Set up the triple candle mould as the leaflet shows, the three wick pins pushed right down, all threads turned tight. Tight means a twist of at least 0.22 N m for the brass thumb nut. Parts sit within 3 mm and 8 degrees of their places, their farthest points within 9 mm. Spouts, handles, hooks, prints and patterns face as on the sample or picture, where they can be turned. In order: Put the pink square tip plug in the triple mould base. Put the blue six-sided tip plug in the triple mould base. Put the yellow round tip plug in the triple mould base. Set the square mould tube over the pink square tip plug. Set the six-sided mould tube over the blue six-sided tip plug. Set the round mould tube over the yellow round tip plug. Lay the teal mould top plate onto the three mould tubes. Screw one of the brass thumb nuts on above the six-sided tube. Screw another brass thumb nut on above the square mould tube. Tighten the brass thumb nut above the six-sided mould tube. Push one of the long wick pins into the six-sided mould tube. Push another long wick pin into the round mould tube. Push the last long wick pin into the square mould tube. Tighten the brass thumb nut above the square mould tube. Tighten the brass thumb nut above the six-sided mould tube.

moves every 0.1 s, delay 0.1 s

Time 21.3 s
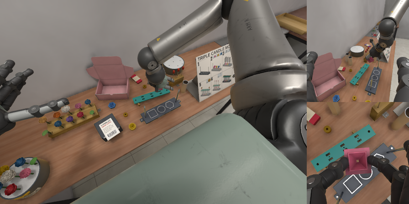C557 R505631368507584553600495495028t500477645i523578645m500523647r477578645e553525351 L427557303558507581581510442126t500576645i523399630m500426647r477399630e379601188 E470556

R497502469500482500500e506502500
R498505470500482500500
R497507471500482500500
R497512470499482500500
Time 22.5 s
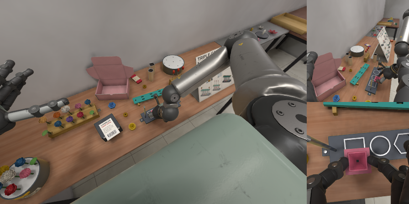C557 R501662342479585549588495547028t500477645i523578645m500523647r477578645e572561349 L427557303558507581581510442126t500576645i523399630m500426647r477399630e379601188 E470556

hold
hold
hold
hold
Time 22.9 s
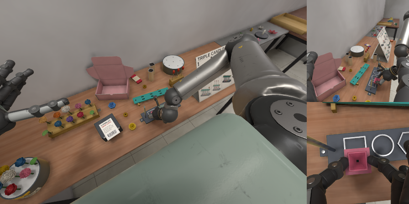C557 R501664343478585548588495547028t500477645i523578645m500523647r477578645e573561349 L427557303558507581581510442126t500576645i523399630m500426647r477399630e379601189 E470556

hold
R497505505501499500500e501505498
R493511510e501510497
R491515513500499499500e496511499
R490515513t500512496m500476490
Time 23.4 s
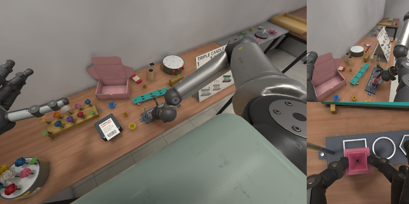C557 R499667346479585549588494548028t500477645i523578645m500523647r477578645e572564348 L427557303558507581581510442126t500576645i523399630m500426647r477399630e379601189 E470556

R493513509
R497511504
R500510500
R501508499
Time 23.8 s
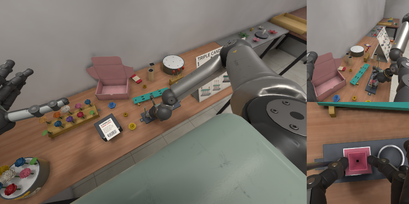C557 R497673349479585548587494549028t500477645i523578645m500522647r477578645e570566348 L427557303558507581581509442126t500576645i523399630m500426647r477399630e379601189 E470556

R501504499501500500500
hold
hold
Rt500509497m500482493
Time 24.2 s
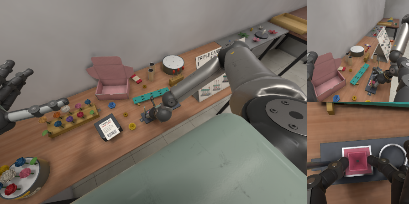C557 R497675349479584549587494549029t500477645i523578645m500523647r477578645e569566348 L427557303558507581581510442126t500576645i523399630m500426647r477399630e379601189 E470556

Rt500503499m500494498
Rt500499500m500501500
hold
Rt500499500m500501500
Rt500498500m500501500
R501500500t500496500m500503500
Rt500492500i500508496m500506499r500508496
Rt500488500i500514492m500507499r500514492
Rt500488500i500519488r500519488
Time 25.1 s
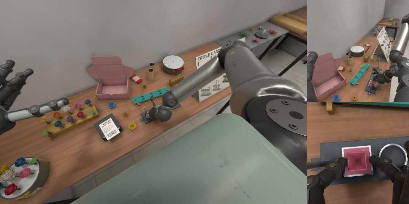C557 R497675349479585549587494549041t500470645i523584642m500529647r477584642e569566348 L427557303558507581581510442126t500576645i523399630m500426647r477399630e379601189 E470556

Rt500492500i500515489r500515489
Rt500499500i500511492r500511492
R500498499t500503500i500507495r500507495
R501491498
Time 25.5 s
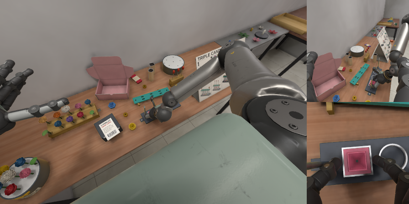C557 R497675349479585549587494549049t500464645i523601630m500532647r477601630e569566348 L427557303558507581581510442126t500576645i523399630m500426647r477399630e379601189 E470556

R502483497i500501499r500501499
R506476490i500501499r500501499
R511474482i500502498r500502498
R511478482
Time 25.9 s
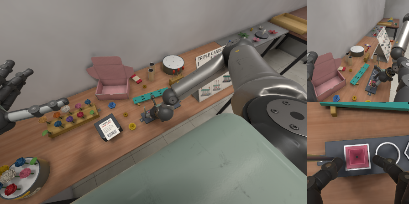C557 R499666345479584549587494549047t500466645i523601631m500532647r477601631e573564348 L427557303558507581581510442126t500576645i523399630m500426647r477399630e379601189 E470556

R509485487
R504492493i500503497r500503497
hold
hold
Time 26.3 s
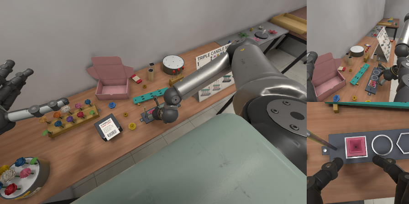C557 R501661342479584549587494549047t500467645i523601631m500532647r477601631e574564347 L427557303558507581581510442126t500576645i523399630m500426647r477399630e379601189 E470556

R501500499
R501498499
R501490499
R500478499
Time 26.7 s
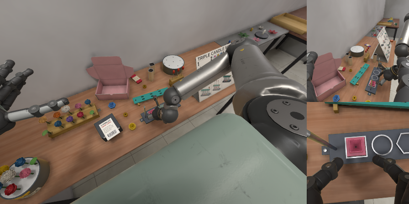C557 R501660342479584549587494549047t500467645i523601631m500532647r477601631e574563348 L427557303558507581581510442126t500576645i523399630m500426647r477399630e379601189 E470556

R497465499e484485509
R492457501499501500500e468469514
R478461507500504500500e442457519
R464470513500508499500e423451515
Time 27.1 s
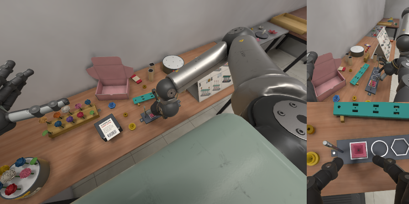C557 R496644343478585549588495547047t500467645i523601631m500532647r477601631e561552353 L427557303558507581581510442126t500576645i523399630m500426647r477399630e379601189 E470556

R453481517500510499500e419452505
R449491518500510499500e423459495
R448496517500509500500e436472490
R448497517500509500500
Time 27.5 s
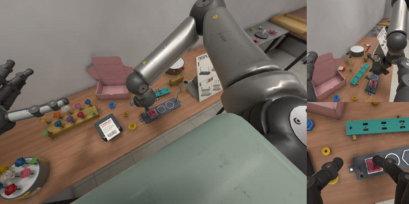C557 R475639351487585552594494534047t500467645i523601631m500532647r477601631e530534352 L427557303558507581581509442126t500576645i523399630m500426647r477399630e380601189 E470556

R449499517500510500500
R449500518500510500500
R449499518500509501500e456502483
R449500517500509501500e454498478
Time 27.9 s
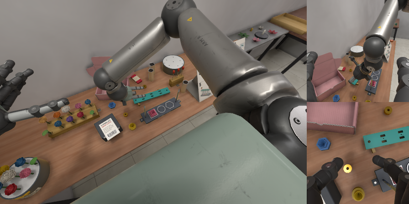C557 R453640358495585553598494519047t500467645i523601631m500532647r477601631e510536346 L427557303558507581581509442126t500576645i523399630m500426647r477399630e379601188 E470556

R448502518501509501500e453507475
R451508517501509501500
R456519516500508501500
R465530514500506501500
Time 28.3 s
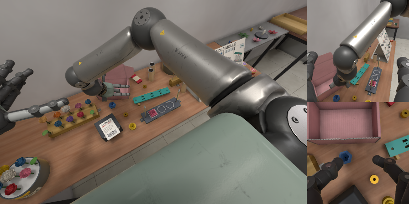C557 R431644366502585553600494506047t500467645i523601631m500532647r477601631e491543334 L428557303558507581581509442126t500576645i523399630m500426647r477399630e380601189 E470556

R481541509500504501500
R494545504e489545485
R501538501e497539491
R504526500e501529495
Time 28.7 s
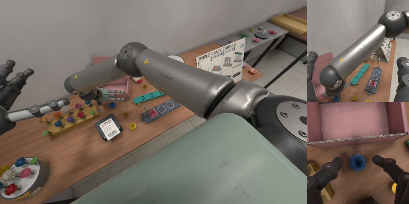C557 R425661368504585553600494502047t500467645i523601631m500532647r477601631e485560327 L428557303558507581581510442126t500576645i523399630m500426647r477399630e380601189 E470556

R503513500e500517497
Re499507498
hold
hold
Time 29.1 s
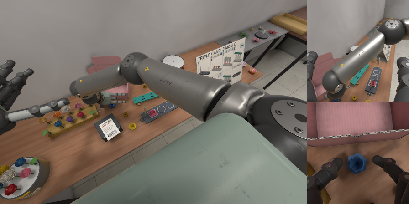C557 R425665368503585553600495502047t500467645i523601631m500532647r477601631e485563327 L428557303558507581581510442126t500576645i523399630m500426647r477399630e380601189 E470556

hold
hold
R503499500
R504500500
hold
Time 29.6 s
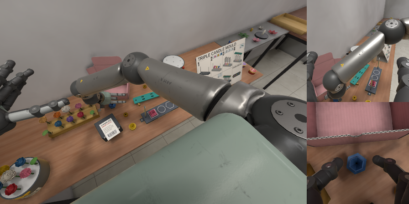C557 R426665368503585553600495502047t500467645i523601631m500532647r477601631e486563327 L428557303558507581581509442126t500576645i523399630m500426647r477399630e380601189 E470556

R502499500
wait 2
R500507498
R499516496501499500500e497518491
R499520495e497523489
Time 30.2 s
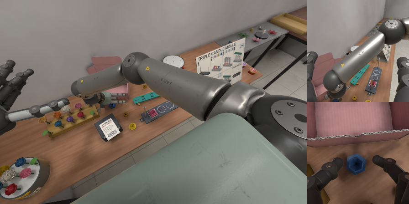C557 R426667368503585553600495503047t500467645i523601631m500532647r477601631e485566326 L428557303558507581581510442126t500576645i523399630m500426647r477399630e380601189 E470556

R500521496e497521488
R501519498e498519489
R502515499e499517491
R502508499e500511495
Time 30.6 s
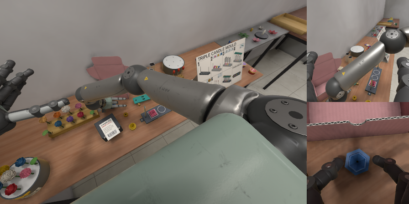C557 R425676367503584554600495503047t500467645i523601631m500532647r477601631e485574322 L428557303558507581581509442126t500576645i523399630m500426647r477399630e380601189 E470556

hold
R502499500
hold
Rt500501500i500502498m500498500r500502498
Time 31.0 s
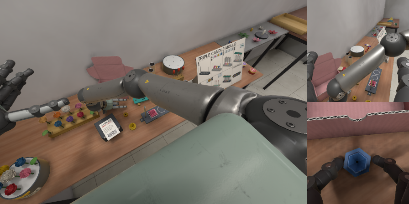C557 R425678367503584554600495503047t500467645i523601631m500531647r477601631e485575322 L428557303558507581581510442126t500576645i523399630m500426647r477399630e380601189 E470556

Rt500505500m500495500
hold
Rt500505500m500495500
Rt500505500m500495500
Rt500505500m500495500
